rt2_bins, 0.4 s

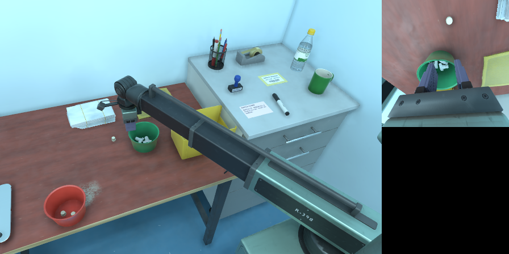R 743 369 856, 0 0 -100, 99 -12 0, 38. Base. Camera -54 516 1638, 63 -34 -70, -40 -91 8

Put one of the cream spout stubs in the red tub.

0 150 176 128 128 128 128 151 128 128 128
